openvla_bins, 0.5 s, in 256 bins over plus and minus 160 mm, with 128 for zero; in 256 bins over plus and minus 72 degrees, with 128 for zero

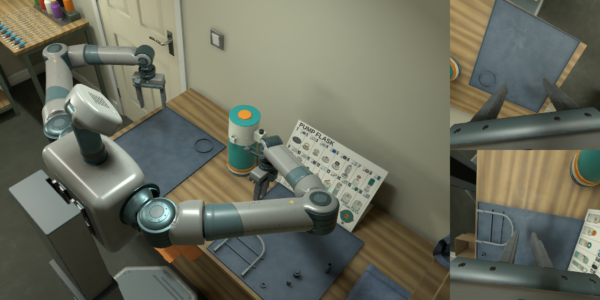R 134 177 1498, -9 73 68, 67 -46 58, 30. L -320 -197 1725, -1 68 73, -99 -11 10, 90. Base. Camera 1393, 1 -68 -73

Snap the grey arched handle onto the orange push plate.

124 208 140 125 127 130 59 128 128 128 128 128 128 179 128 128 128
